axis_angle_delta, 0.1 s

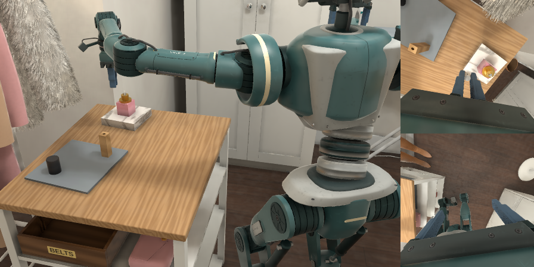R 347 -230 352, 0 0 -100, 0 -100 0, 110. L 463 563 186, -1 0 -100, 97 -24 -1, 14. Base. Camera -842 573 700, 85 -21 -49, -24 -97 0

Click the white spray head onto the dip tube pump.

right position: 0.0 0.0 0.0
left position: 4.5 -2.2 -2.3; rotation: 0.26 -0.94 -0.21 0.3; gripper: 0.0
base: 0.0 0.0 0.0
